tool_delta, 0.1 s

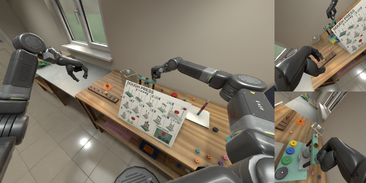R 129 421 613, -11 98 13, -62 -17 76, 0, tips 21 44 80, 18 46 124, 6 43 74, -10 40 66, -22 38 60. L -323 299 442, 0 100 0, -64 0 -77, 27, tips 15 -26 125, 24 -68 125, 6 -68 125, -10 -40 66, -21 -39 59. Base. Head -15 42. Camera 637, 0 68 74, 100 0 0

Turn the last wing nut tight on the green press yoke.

R482494500500500500500t500500499i499503501m500501500r500500500l500500500 L500500500500500500499t500500500i500500500m500500500r500500500l500500499 B500500500
